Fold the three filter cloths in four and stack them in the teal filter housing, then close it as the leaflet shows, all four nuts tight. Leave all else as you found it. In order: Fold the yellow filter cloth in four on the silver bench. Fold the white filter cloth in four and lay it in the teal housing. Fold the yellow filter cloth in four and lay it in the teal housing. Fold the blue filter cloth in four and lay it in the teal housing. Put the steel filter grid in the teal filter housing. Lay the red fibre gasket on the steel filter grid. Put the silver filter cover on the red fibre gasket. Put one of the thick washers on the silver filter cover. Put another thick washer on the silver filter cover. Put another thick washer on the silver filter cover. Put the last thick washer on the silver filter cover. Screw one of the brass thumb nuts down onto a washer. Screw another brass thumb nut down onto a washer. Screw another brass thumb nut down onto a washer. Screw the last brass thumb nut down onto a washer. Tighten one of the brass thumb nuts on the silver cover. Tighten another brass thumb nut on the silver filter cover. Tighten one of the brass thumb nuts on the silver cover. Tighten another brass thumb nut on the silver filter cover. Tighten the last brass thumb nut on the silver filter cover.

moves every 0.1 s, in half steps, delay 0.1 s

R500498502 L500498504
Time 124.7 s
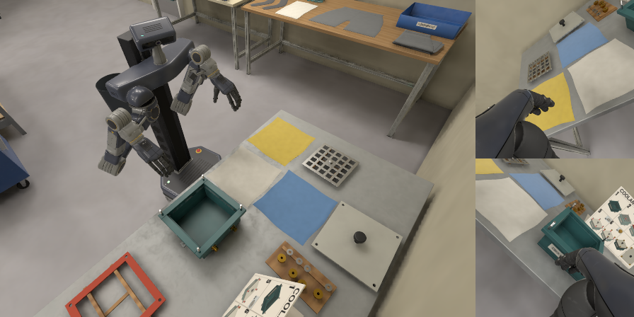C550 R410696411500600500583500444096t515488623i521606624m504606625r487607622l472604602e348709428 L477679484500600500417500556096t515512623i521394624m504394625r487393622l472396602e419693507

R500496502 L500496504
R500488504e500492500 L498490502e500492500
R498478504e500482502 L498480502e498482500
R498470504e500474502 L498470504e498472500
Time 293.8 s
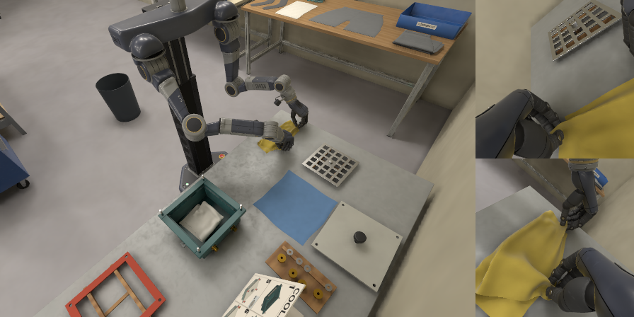C550 R541726455501600501569499572000t517547623i521563625m503550626r488550621l472552610e449664429 L569727494500600499417501556000t516457622i520441625m504444624r488447622l473445609e488701552

R494500498 L498500504502500500500t501487495
R492488498498504500500 L496490504502502500500
R490472498500506500500 L496476506500504498500i500512496
R488460500502506498500 L494466506498504498500r500501500l500501500
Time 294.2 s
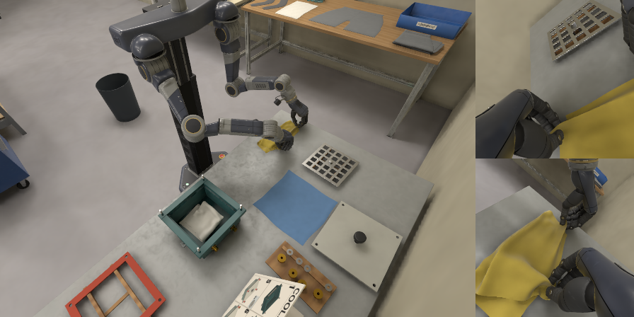C550 R541725455501600501571499571000t517547623i521563625m503550626r488550621l472552610e448664428 L568726494500600500418500557000t516456622i520441625m504444624r488447622l473445609e488701552

R488458502502506498500 L494464506498504498500i500513496
R490460502500506500500 L494464504500504498500m501505498
R492462502500506500500 L494464504500504498500
R492466502502504498500e491486486 L496470502498504498500t500486494r500501500l500501500
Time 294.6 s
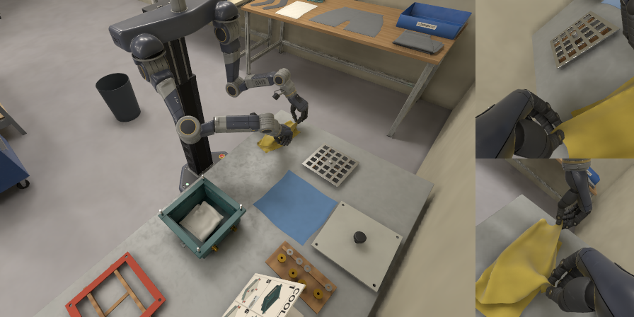C550 R539716456502600501574498567000t517547623i521563625m503550626r488550621l472552610e445662425 L567718495502600499420502560000t517457622i521442626m504445624r488448622l472446609e489701551

R492476500502504498500 L498478502498504498500i499513495m500505498
R494486502 L498486502
hold
hold
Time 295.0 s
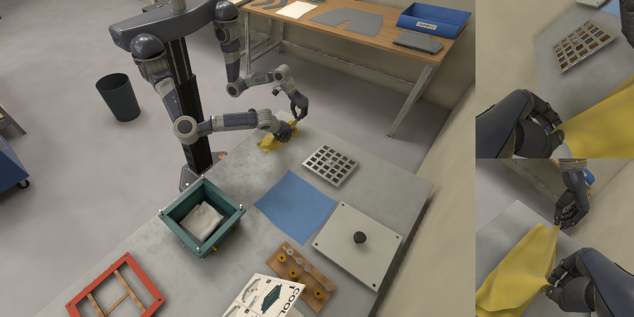C550 R538712456503600502575496566000t517547623i521563625m503550626r488550621l472552610e443660422 L567714495503600498421504561000t517457622i521442626m504445625r488449622l472447609e489701551

hold
R494490502500502500500 L496492502500502500500
R490482504500504500500 L492484504500504498500
R486472505502508498500 L490476504498506496500
R484464509502510498500 L488470504498510496500
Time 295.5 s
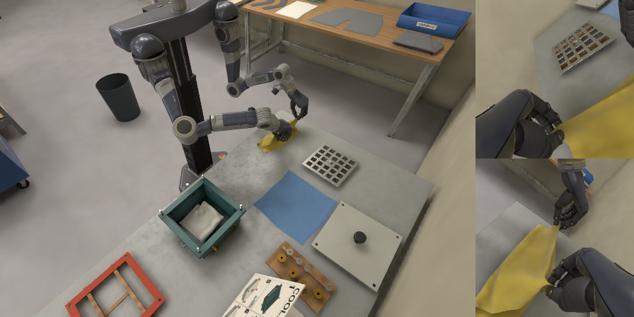C550 R538710456503600503576496565000t517547623i521563625m503550626r488550621l472552610e442660422 L567712495503600497422504562000t517457622i521442626m504445625r488449622l472447609e490701551

R482456509502514498500 L488462506498510496500
R480454511502514496500e479484483 L488458506496510496500
R480452511502514496500 L488458506496512496500
R482452509502516498500 L488456506496512496500
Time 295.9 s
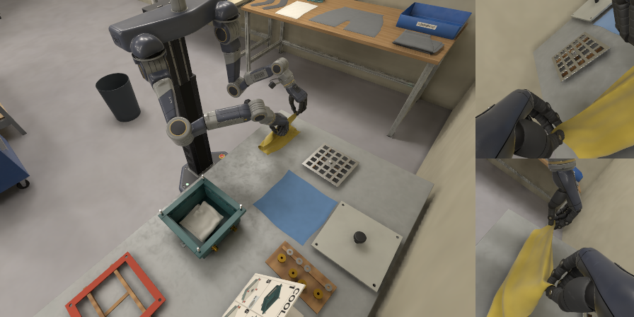C550 R534701458506600504582493557000t517547623i521562625m503550626r488550621l472552610e437658418 L565705496506600495427508568000t517457622i521442626m504445625r488449622l472447609e490701550

R484452509502516498500 L488456504496510496500
R484450509502516496500 L488456504496510496500
R484450509502516496500 L490454506494510496500
R484450509502516496500e489480486 L490452504494510496500
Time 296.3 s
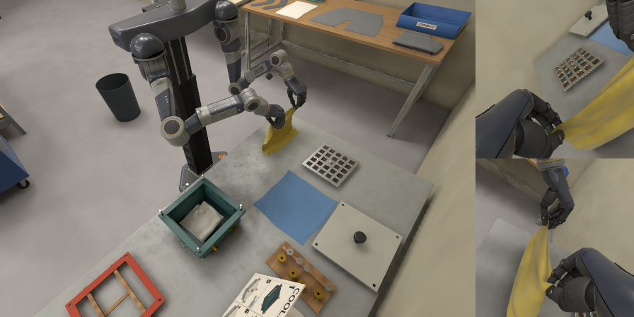C550 R531690460509600504588490546000t517547623i521562625m503550626r488550621l472552610e434655415 L562695497509599491433512573000t517457622i521442626m504445625r488449622l472447609e493700549

R484450507502516496500e489478486 L490452504494510494500
R486450505502516496500e494480490 L490452504494508494500
R486450507502518496500e496480492 L492450504494508496500
R486450507502518496500e498480492 L492450504494508496500
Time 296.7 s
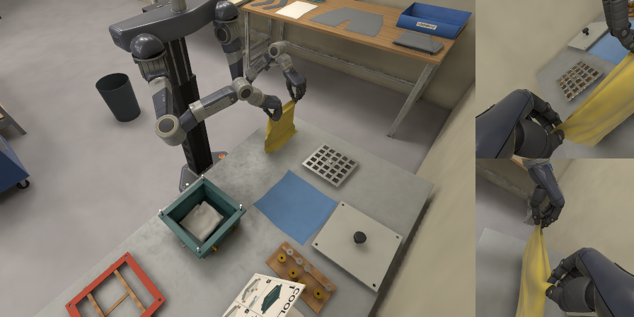C550 R529680461513599504593487535000t517547623i521562625m503550626r488550621l472552610e431650413 L561685498512598485439519577000t517457622i521442626m504445625r488449622l472447609e498699546

R488454504502516496500e500480494 L492454504494508494500
R490460502502514496500 L494458504496506496500
R492468502500512498500 L496466504496504498500
R494476502500508498500 L496476502496502498500
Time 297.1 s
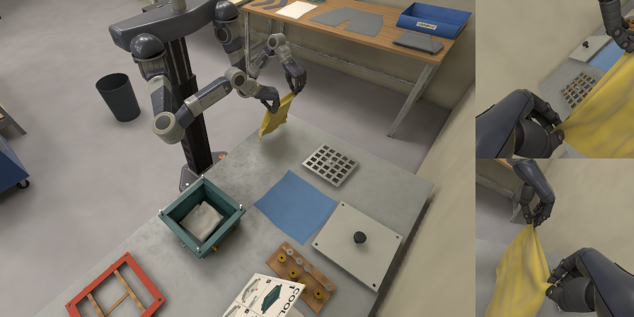C550 R527671462516599504596483524000t517547623i521562625m503550626r488550621l472552610e431646411 L560676498514597481444524579000t518457622i521442626m504445625r488449622l472447609e504697543

L498486502498502498500
L498494502
R498498502
hold
